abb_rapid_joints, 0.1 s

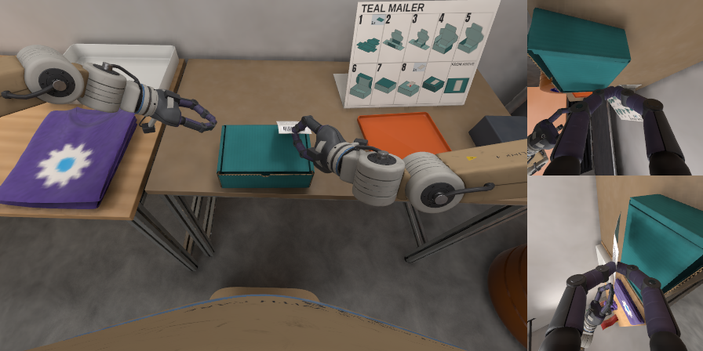R joints 75 33 -116 117 20 -56 -89, 478 -65 167, 79 44 -43, -47 -2 -88, 0, tips 0 -5 145, 0 6 145. L joints 80 42 -94 87 -33 7 -25, 530 144 151, 36 -65 -67, 91 40 10, 0, tips 0 5 145, 0 -5 146. Torso joints 535. Base. Head 1 57. Camera 90 2 590, 54 1 -84, 2 -100 0
T_ROB_R: MoveAbsJ [74.9,33.0,-115.9,117.2,20.2,-55.6,-89.4], vmax, fine, tool0;
T_ROB_R: g_MoveTo 0.0;
T_ROB_R: Set_thumb [0.0,-4.8,144.5];
T_ROB_R: Set_index [0.0,5.5,145.4];
T_ROB_L: MoveAbsJ [79.9,42.1,-93.8,86.7,-32.6,7.1,-24.9], vmax, fine, tool0;
T_ROB_L: g_MoveTo 0.0;
T_ROB_L: Set_thumb [0.0,4.8,145.1];
T_ROB_L: Set_index [0.0,-4.9,146.1];
Set_torso [535.0];
Set_base [0.0,0.0,0.0];
Set_head [1.4,57.3];

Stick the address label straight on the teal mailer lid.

T_ROB_R: MoveAbsJ [73.4,25.0,-115.1,114.3,21.6,-61.2,-89.8], vmax, fine, tool0;
T_ROB_R: g_MoveTo 0.2;
T_ROB_R: Set_thumb [0.0,19.0,129.2];
T_ROB_R: Set_index [0.0,-28.5,121.0];
T_ROB_L: MoveAbsJ [79.9,42.1,-93.8,86.8,-32.6,7.1,-24.9], vmax, fine, tool0;
T_ROB_L: g_MoveTo 0.2;
T_ROB_L: Set_thumb [0.0,-19.8,129.7];
T_ROB_L: Set_index [0.0,32.5,118.7];
Set_base [0.0,0.2,0.0];
Set_head [1.2,57.3];
